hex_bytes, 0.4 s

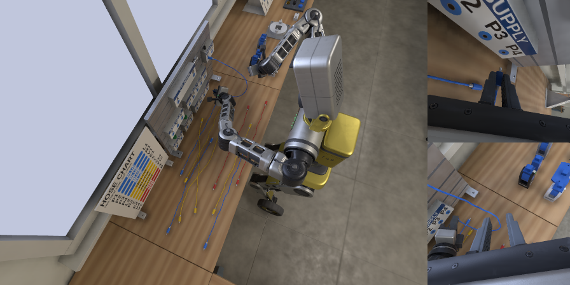R 156 898 817, -23 77 60, 93 0 36, 27. L -53 1079 820, -37 55 75, 28 -71 65, 12. Base. Camera 1155, -5 91 41, 100 6 0

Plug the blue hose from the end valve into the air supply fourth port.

800800800800800800C238F17FD8CD800800800FFF800800800
